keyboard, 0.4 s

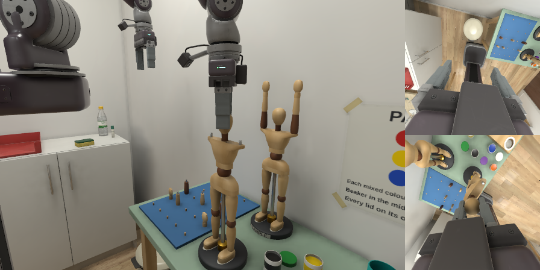R 46 69 461, 2 100 1, -20 1 -98, 33. L -228 -90 910, 0 100 0, 61 0 -79, 94. Base. Camera 400, 0 21 98, 100 0 0

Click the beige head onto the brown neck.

R> f6 x10 L> a1
